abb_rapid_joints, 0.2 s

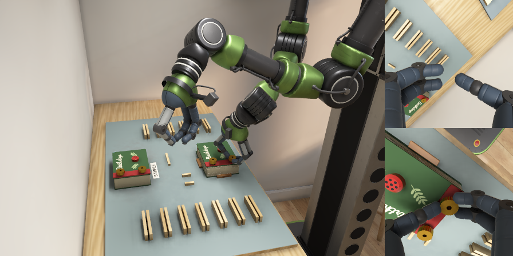R joints -49 4 78 141 89 102, 388 30 879, 0 1 -100, -64 77 1, 14, tips 0 -18 128, 12 14 130, -12 14 130. L joints -5 15 101 143 78 39, 618 267 1113, 12 18 -98, 75 63 21, 16, tips 0 17 129, 12 -16 131, -12 -16 131. Torso joints 816. Base. Camera 726 867 1484, -21 -85 -48, -97 23 1
T_ROB_R: MoveAbsJ [-49.2,4.0,78.3,141.0,89.4,102.4], vmax, fine, tool0;
T_ROB_R: g_MoveTo 14.4;
T_ROB_R: Set_thumb [0.0,-17.8,128.1];
T_ROB_R: Set_index [11.5,13.8,129.8];
T_ROB_R: Set_middle [-11.5,13.7,129.8];
T_ROB_L: MoveAbsJ [-4.9,14.6,100.7,142.9,77.5,39.3], vmax, fine, tool0;
T_ROB_L: g_MoveTo 15.6;
T_ROB_L: Set_thumb [0.0,17.0,129.1];
T_ROB_L: Set_index [11.5,-15.6,130.5];
T_ROB_L: Set_middle [-11.5,-15.9,130.5];
Set_torso [816.1];
Set_base [0.0,0.0,0.0];

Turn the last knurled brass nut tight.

T_ROB_R: MoveAbsJ [-46.6,10.8,69.8,150.5,107.5,130.4], vmax, fine, tool0;
T_ROB_R: g_MoveTo 0.3;
T_ROB_R: Set_thumb [0.0,-8.6,122.7];
T_ROB_R: Set_index [11.5,6.2,126.2];
T_ROB_R: Set_middle [-11.5,6.2,126.2];
T_ROB_L: g_MoveTo 15.4;
T_ROB_L: Set_thumb [0.0,16.2,128.9];
T_ROB_L: Set_index [11.5,-15.4,130.3];
T_ROB_L: Set_middle [-11.5,-16.0,130.4];
Set_base [0.2,0.1,0.0];
